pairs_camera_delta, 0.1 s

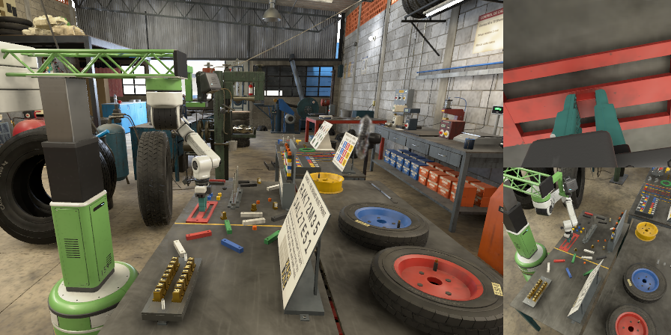R -241 200 1474, -1 97 25, -7 25 -97, 20. Base. Camera 588, 1 -97 -25

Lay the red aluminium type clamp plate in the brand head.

position x=+1 y=-17 z=-7 rotation rx=+0.1 ry=+0.0 rz=+0.0 grip=-19 | base forward=+0 left=+0 turn_left=+0.0
